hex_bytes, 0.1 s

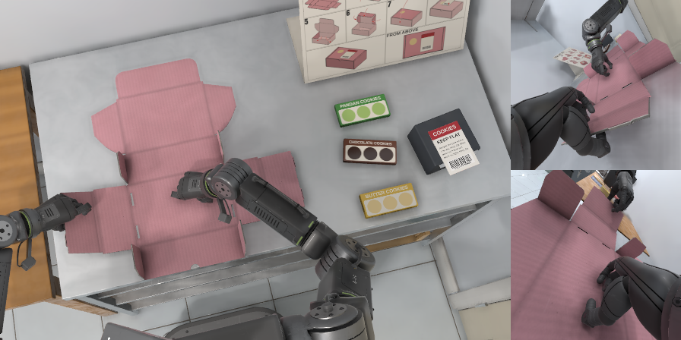R -147 1402 353, -1 100 0, -99 -1 12, 18, tips 14 18 91, 14 60 91, 5 37 62, -8 34 56, -18 33 50. L -401 1347 295, 20 97 13, -81 24 -53, 19, tips 14 -17 90, 14 -61 91, 5 -37 62, -8 -34 56, -18 -33 50. Base. Camera 1402, 0 96 29, 100 0 0

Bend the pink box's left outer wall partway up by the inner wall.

800800800800800800C2480080080080080080080080080080080080080080080081F78279D800800800C4A800800800800800800800800800800800800800800800800800800
